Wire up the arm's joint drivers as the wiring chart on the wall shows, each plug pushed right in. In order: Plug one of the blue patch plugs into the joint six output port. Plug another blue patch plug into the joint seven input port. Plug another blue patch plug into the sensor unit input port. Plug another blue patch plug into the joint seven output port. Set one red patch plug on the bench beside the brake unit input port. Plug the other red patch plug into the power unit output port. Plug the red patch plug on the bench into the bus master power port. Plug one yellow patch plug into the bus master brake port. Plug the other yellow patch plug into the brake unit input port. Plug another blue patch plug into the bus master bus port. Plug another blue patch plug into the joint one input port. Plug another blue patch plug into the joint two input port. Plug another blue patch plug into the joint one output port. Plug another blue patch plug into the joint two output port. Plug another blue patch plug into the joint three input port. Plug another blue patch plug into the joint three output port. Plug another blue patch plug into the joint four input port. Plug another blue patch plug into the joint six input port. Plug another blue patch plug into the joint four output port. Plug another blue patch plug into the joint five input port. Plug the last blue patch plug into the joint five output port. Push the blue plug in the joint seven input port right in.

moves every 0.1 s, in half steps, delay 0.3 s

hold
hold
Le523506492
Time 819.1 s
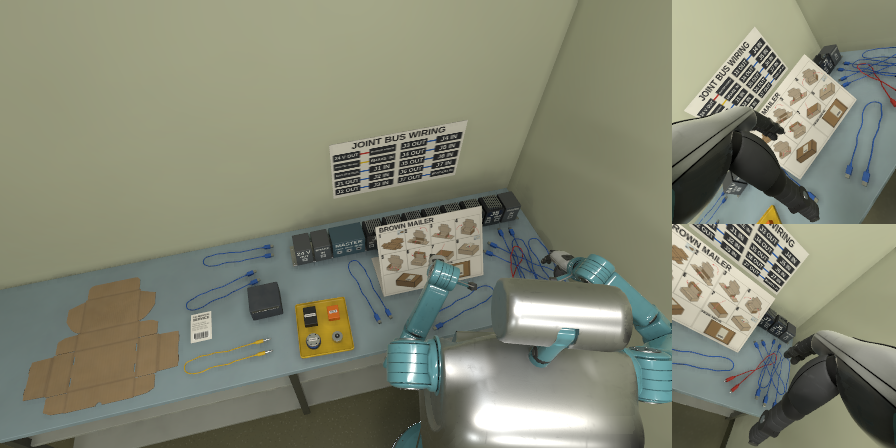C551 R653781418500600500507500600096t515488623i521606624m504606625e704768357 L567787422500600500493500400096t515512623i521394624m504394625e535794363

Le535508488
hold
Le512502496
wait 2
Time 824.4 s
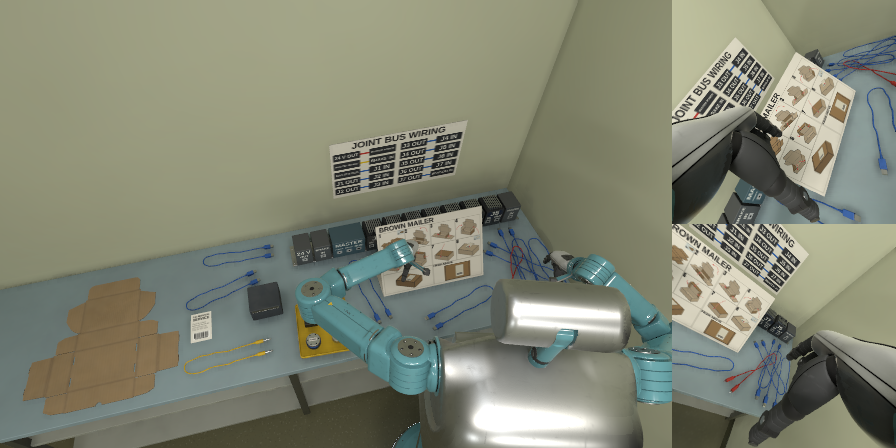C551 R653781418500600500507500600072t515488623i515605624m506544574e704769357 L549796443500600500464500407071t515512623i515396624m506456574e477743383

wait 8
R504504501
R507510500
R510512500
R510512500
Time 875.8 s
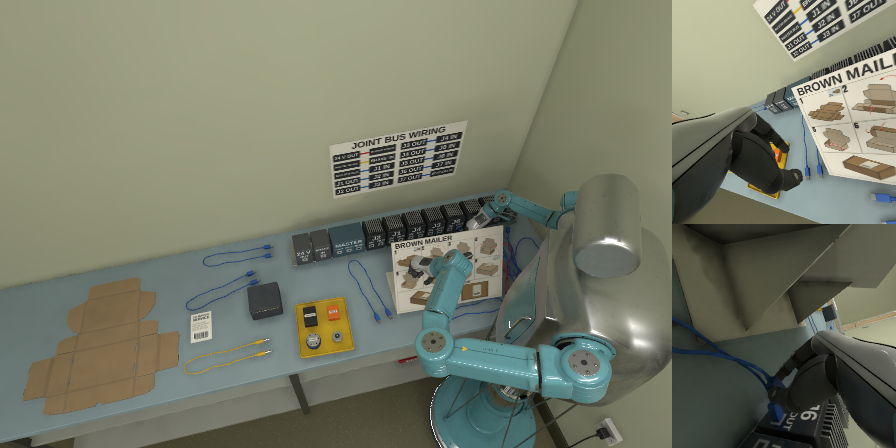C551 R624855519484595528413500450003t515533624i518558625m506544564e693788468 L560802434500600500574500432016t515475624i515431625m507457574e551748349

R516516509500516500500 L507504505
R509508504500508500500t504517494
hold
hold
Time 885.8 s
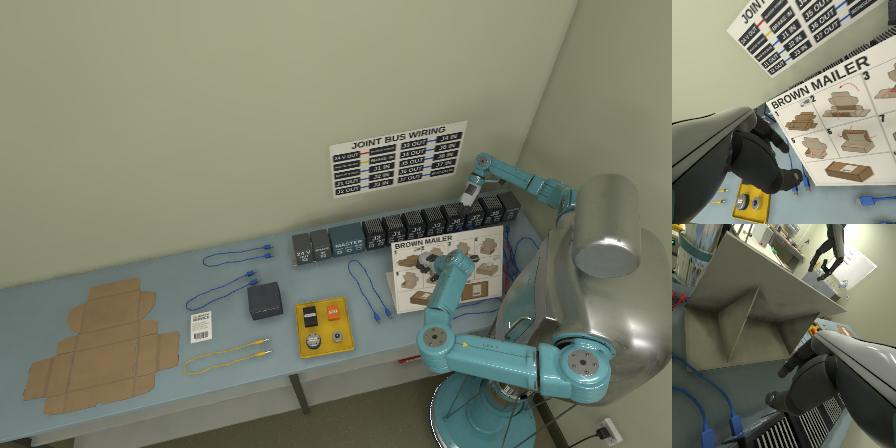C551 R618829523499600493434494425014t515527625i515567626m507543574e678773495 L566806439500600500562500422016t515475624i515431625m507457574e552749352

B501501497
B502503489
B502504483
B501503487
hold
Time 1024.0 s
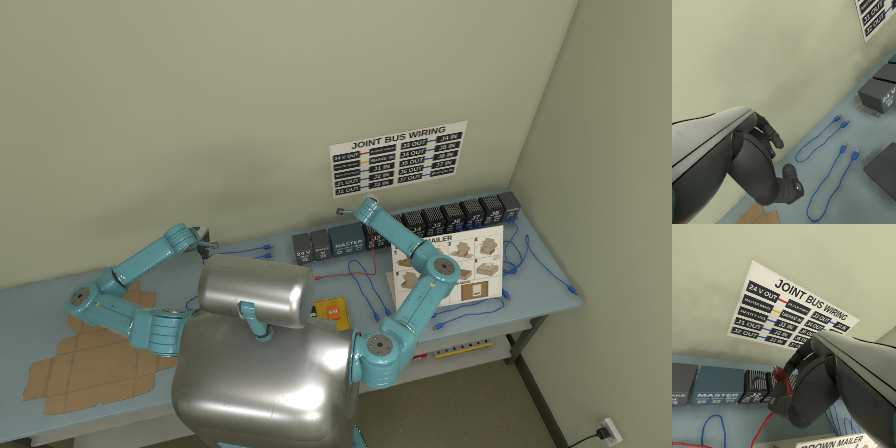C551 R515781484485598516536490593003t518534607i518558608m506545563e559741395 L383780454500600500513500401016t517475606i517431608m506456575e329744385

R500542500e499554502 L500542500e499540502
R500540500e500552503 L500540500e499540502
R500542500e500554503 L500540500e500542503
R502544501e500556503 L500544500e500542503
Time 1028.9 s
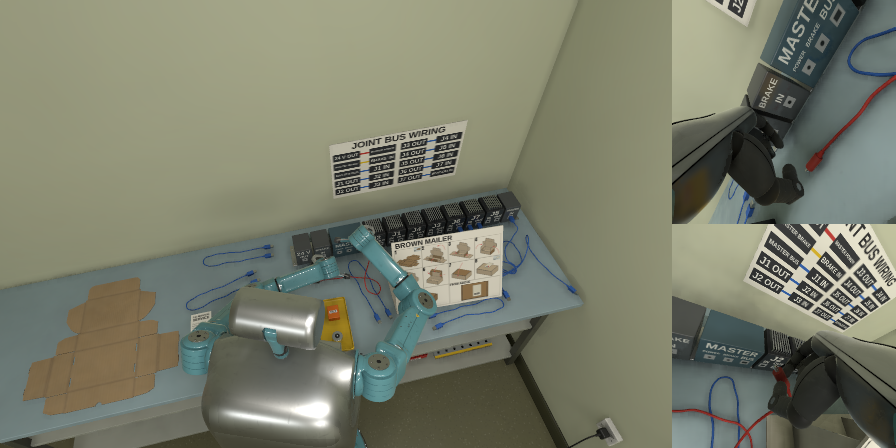C551 R515824484495600502536499593003t518534607i518558608m506545563e551797404 L464860477467594494517500402016t517475606i517431608m506456575e418810423

L498528499e502498501
L500540497e502496504
L498542499e503496502
L500538500e507498500
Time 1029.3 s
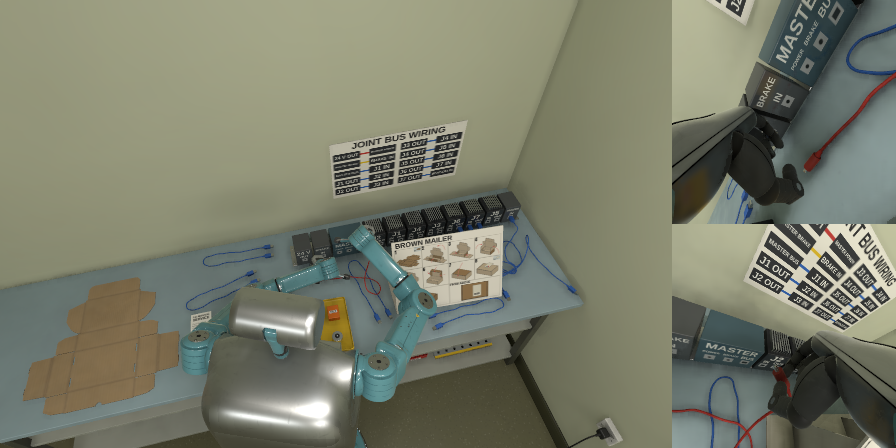C551 R515824484496600502536499593003t518534607i518558608m506545563e551797404 L464861477467594494517500402016t517475606i517431608m506456575e418810423

L500530500e507496500
L500526500e506498499
L500518500e506500499
L500512500
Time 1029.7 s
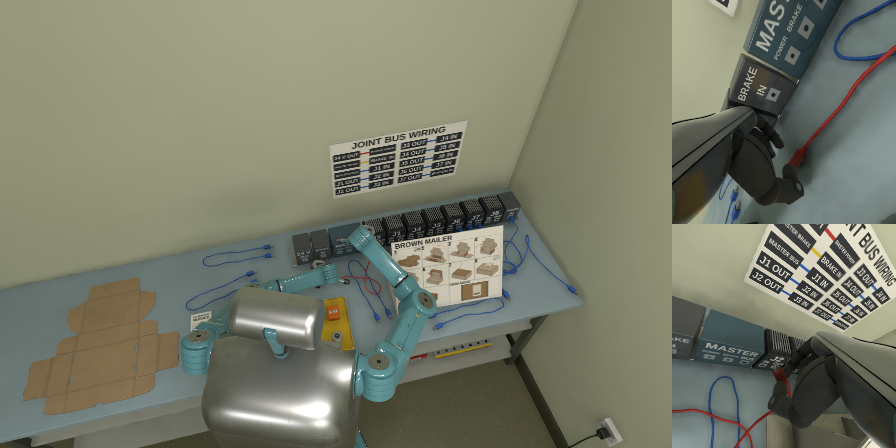C551 R515824484496600502536499593003t518534607i518558608m506545563e551797404 L464870477467594494517500402016t517475606i517431608m506456575e419810423

L500508500
hold
hold
Lt501497500i501503500
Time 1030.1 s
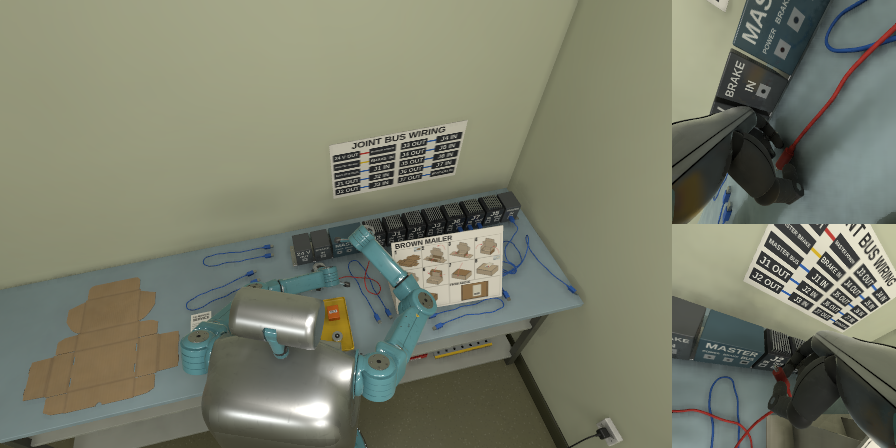C551 R515824484496600502536499593003t518534607i518558608m506545563e551797404 L464874476467594494517500402016t517475606i517431608m506456575e421809423

Lt501495500i501505500
hold
Li500504500
Li500504500
Lt500499500i500504500
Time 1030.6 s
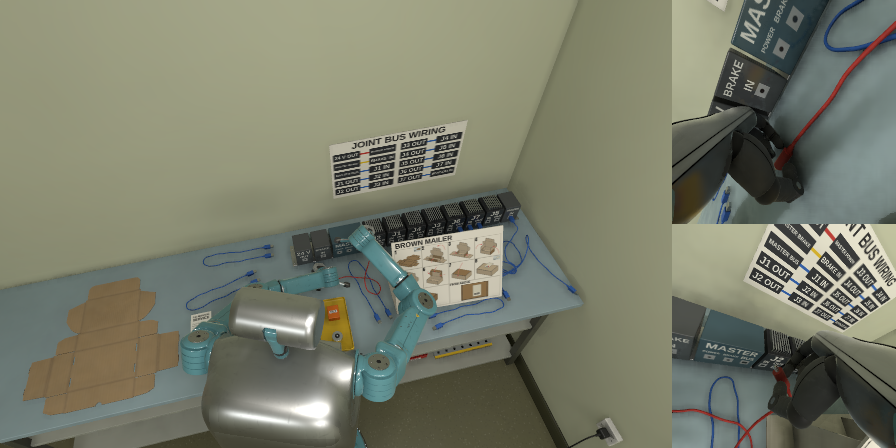C551 R515824484496600502536499593003t518534607i518558608m506545563e551797404 L464874477467594494517500402013t517473606i518433607m506456575e421810422

Lt500498500i500504500
Lt500497500i500504501
Lt500496500i500504501
Lt500496500i500504501
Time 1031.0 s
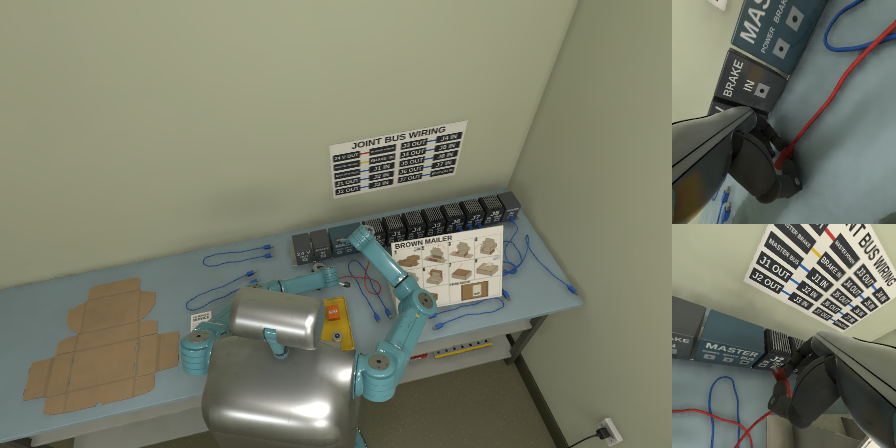C551 R515824484496600502536499593003t518534607i518558608m506545563e551797404 L464874476467594494517500402007t518470606i518438607m506456575e421810422

Lt500499499i500502499
Lt501495497i501505497m500500497
Lt501491495i502509494
Lt501492496i502508496m500500497
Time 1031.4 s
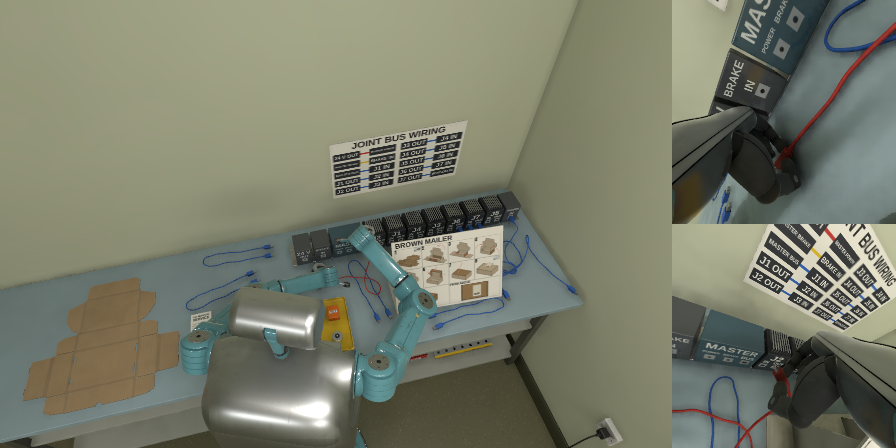C551 R515824484496600502536499593003t518534607i518558608m506545563e551797404 L464874477467594494517500402003t518467607i518441608m506456575e421810423

L500500500t500497499i501505498m500500497
L500494500i500504498m500500497
L500488500t500496498i500505497m500500497
L499478502500502500500t500498499i500504498m500500497
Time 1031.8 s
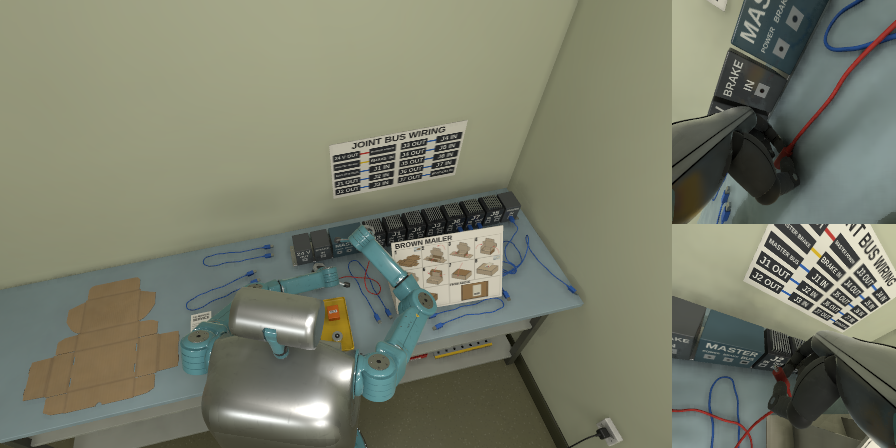C551 R515824484496600502536499593003t518534607i518558608m506545563e551797404 L464874476467594494517500402001t518466605i519442607m506456572e421810422

R500500500 L500472500500506500500i501504498m500500497e484484516
L500466500500516500500m500500497
L501466498500526500500m500500497
L501468498500538500500
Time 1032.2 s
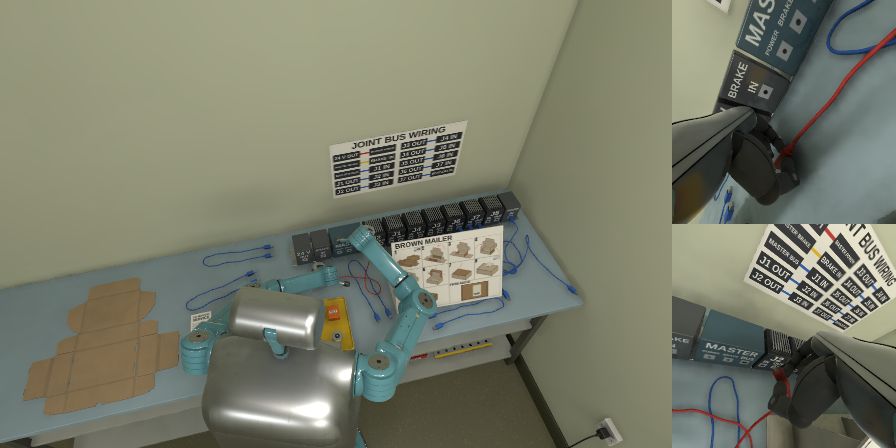C551 R515824484495600502536499593003t518534607i518558608m506545563e551797404 L464872476467594494517500401002t518466606i518442607m506456568e419809423

L501472498500548500500m500499498
L500474500499552502500t500497498m500499498
L499476502499554502500
L499476504498556499500t501496498i501506497e440476516
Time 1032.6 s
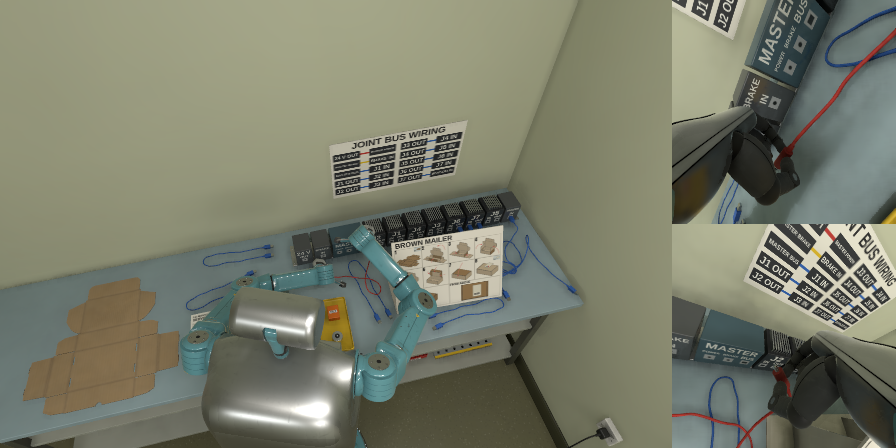C551 R515824484495600502536499593003t518534607i518558608m506545563e551797404 L464865476467594501498501400002t518466606i519442608m506456565e411806427

L500478507498558499500t501495498i501507496e439472513
L498476513500558500500t500494497i501508495e444472510
Rt500506496i501495498 L497478515500558500500t500493497e448472507
L497478515498556499500t501492496i502509494
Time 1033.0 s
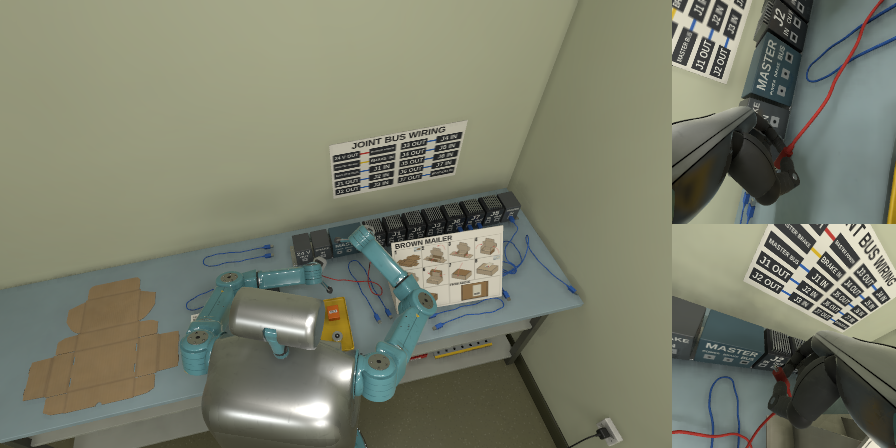C551 R515824484495600502536499593003t518534607i518558608m506545563e551797404 L464859477469594514459500409002t518466605i519442608m506455563e398803431

L496478517498556499500t501492496
L495482524498556499500t501490496i502511494
L495488528500552500500
L495496531500544500500
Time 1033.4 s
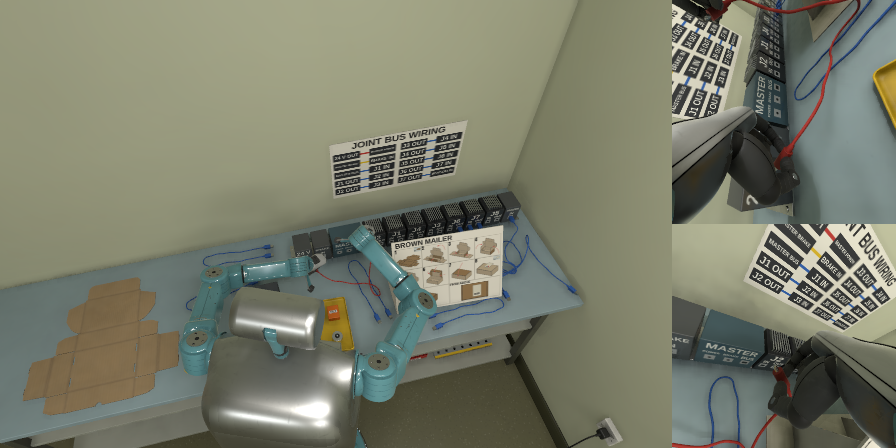C551 R515824484495600502536499593002t518534606i518558608m506545563e551797404 L464855480478594526424500435002t518466605i518442607m506455563e387797432

L498500530500534500500
L499502526500524500500
L500504517500514500500
L499502509t500492497i502510495
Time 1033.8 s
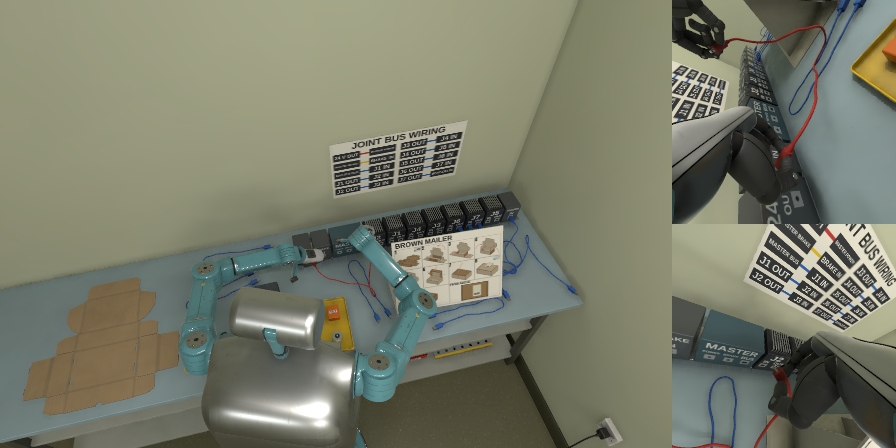C551 R515824484496600502536499593002t518534606i518558608m506545563e551797404 L464852486489594532405499468002t518466606i518442607m506455563e383791433

L499502502498502499500t499495498i501507496
Lt499496499i501506497
L500500500500500500500
hold
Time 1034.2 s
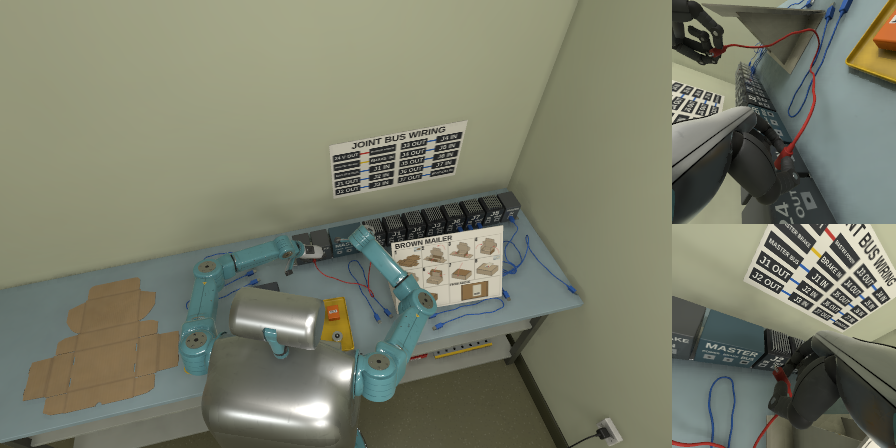C551 R515824484496600502536499593002t518534606i518558608m506545563e551797404 L464852490493594533402500479002t518466606i518442608m506455563e384790434

hold
hold
hold
L496506499
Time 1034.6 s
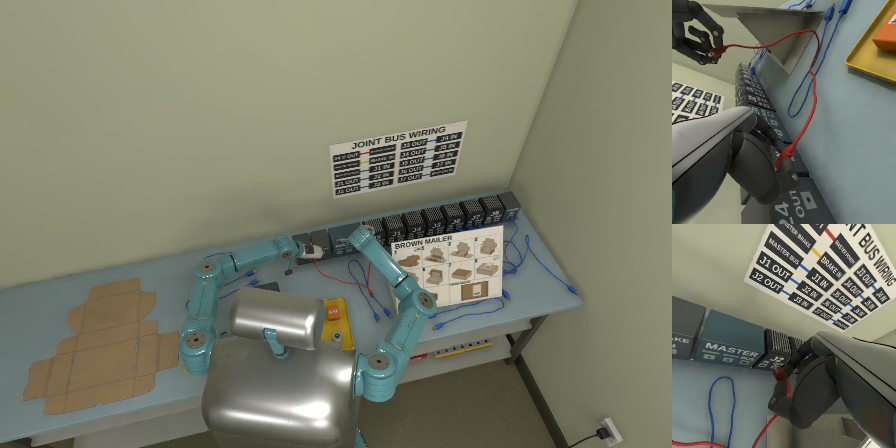C551 R515824484496600502536499593002t518534606i518558608m506545563e551797404 L464852490493594533402500479002t518466606i518442608m506455563e384790434

L490514500497502500500
L483524500494504498500
L479530502492504497500e493510495
Rt501505498 L474536502491504499500e493512495
L473538500490504497500
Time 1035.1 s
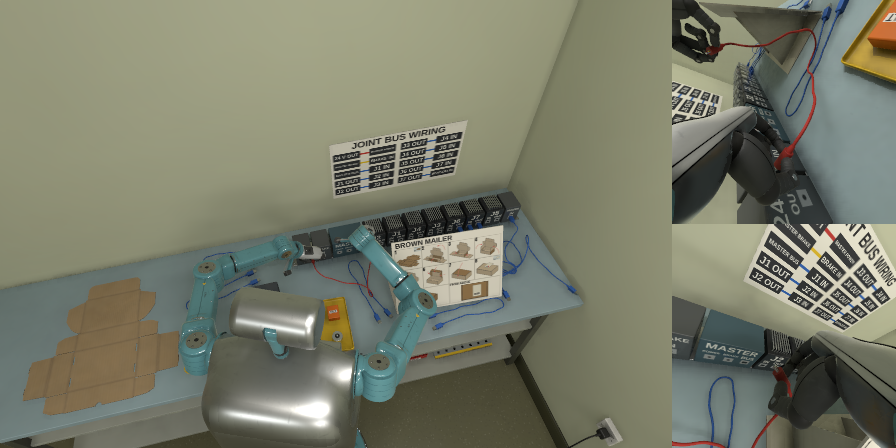C551 R515824484496600502536499593002t518534606i518558608m506545563e551797404 L462854490493595531402500480002t518466606i518442608m506455563e384791434

L476536503491504499500
L479528505494504498500
L488518504496502499500
L493508503
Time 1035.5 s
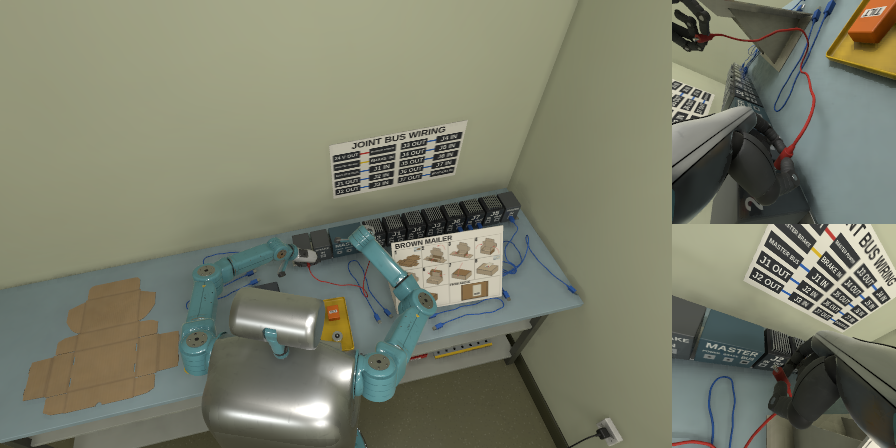C551 R515824484495600502536499593003t518534606i518558608m506545563e551797404 L457862490496597525401500483002t517466607i518442608m506455563e383794432

L499502502
hold
hold
hold
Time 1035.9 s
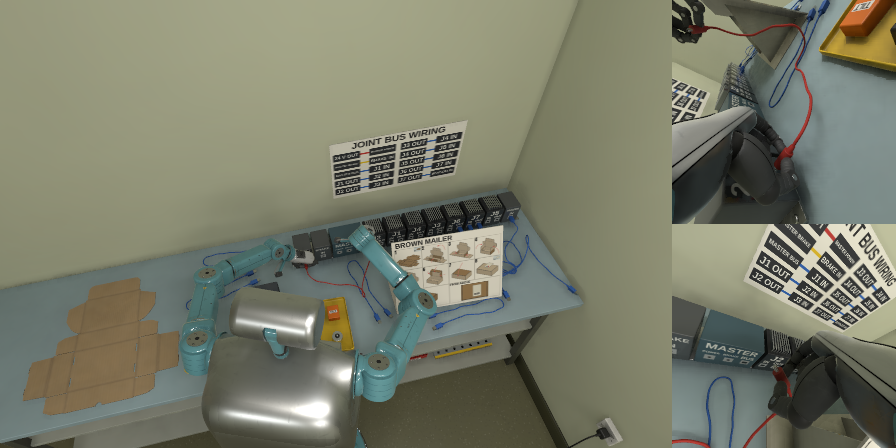C551 R515824484496600502536499593003t518534606i518558608m506545563e551797404 L455866491497597523401500484002t517466607i518442608m506455563e383797431

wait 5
L500500503502498501500
L501500506504496501500
L500500507
L497500508
L496500509
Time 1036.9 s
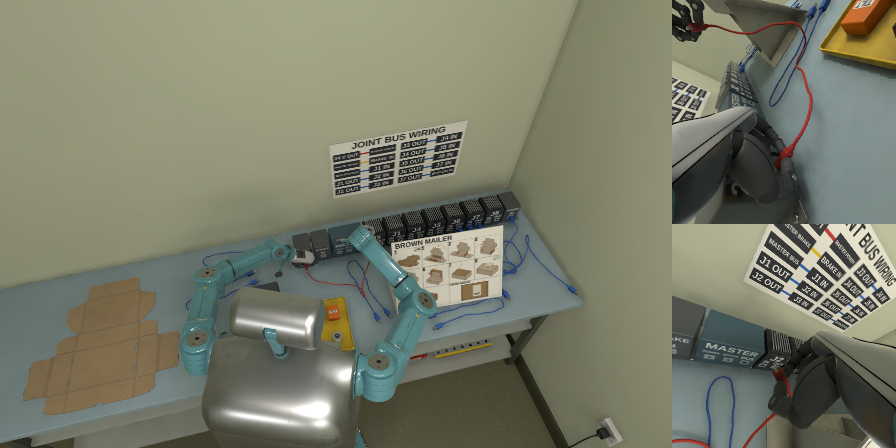C551 R515824484496600502536499593003t518534606i518558608m506545563e551797404 L455866491496597523401500483002t517466607i518442608m506455563e383797432

L499500509
L497500508502500501500
L496500509t501494497
Lt501493497i502508496
